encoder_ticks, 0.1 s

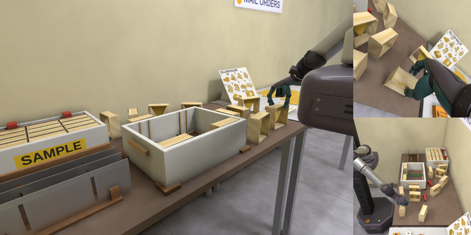R joints 88 71 43 84 -13 17 -59, 436 -437 894, 3 0 -100, 100 -8 3, 47, tips 15 16 124, 24 78 126, 7 78 125, -10 40 66, -21 39 59. Torso joints 797. Base. Camera 20 496 1145, 75 -59 -31, -63 -78 -5
3048,2857,2539,3001,1897,2244,1372,47,15,16,124,24,78,126,7,78,125,-10,40,66,-21,39,59,797,0,0,2048

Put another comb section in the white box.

3048,2857,2539,3000,1897,2244,1372,41,15,21,124,24,73,126,7,73,125,-10,40,66,-21,39,59,797,0,0,2048
